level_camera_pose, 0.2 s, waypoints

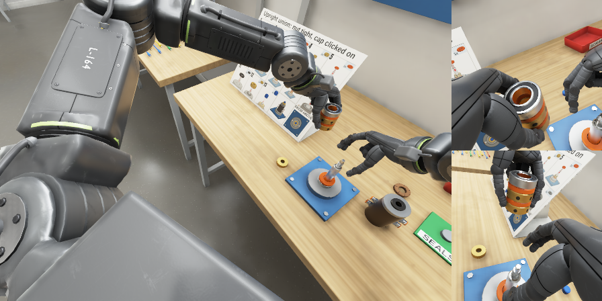R 287 380 258, -41 91 6, 14 0 99, 63, tips 12 2 105, 20 77 105, 6 77 105, -8 34 54, -18 33 49. L 249 347 350, 24 91 -35, -83 0 -56, 34, tips 11 -15 104, 19 -62 106, 5 -62 106, -9 -36 47, -18 -35 43. Base. Camera 529, 0 80 60, 100 0 0
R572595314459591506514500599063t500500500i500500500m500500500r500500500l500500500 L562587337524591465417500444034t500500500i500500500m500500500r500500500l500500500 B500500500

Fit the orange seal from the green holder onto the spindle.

R579592309467594507512497599074t500494500i500505500m500505500r500500501 L565587329524591466417501444020t503479495i500512497m500510496
